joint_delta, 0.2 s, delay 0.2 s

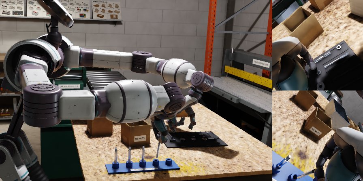R joints 93 74 -74 102 125 -74 -85, 603 -358 111, 14 11 -98, -24 97 8, 0, tips 24 46 133, 27 68 135, 9 55 79. L joints 107 13 -92 67 113 -97 -114, 731 -53 67, 17 2 -99, 97 18 17, 41, tips 22 -16 146, 22 -100 148, 9 -55 93. Torso joints 498. Base. Camera 482 -1726 615, 1 98 -21, 100 0 4

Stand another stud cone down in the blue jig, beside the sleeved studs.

R492513503513504519484500t501507497i501493497m500500500 L500501500502500500502499t499500500m500500500 B500500500
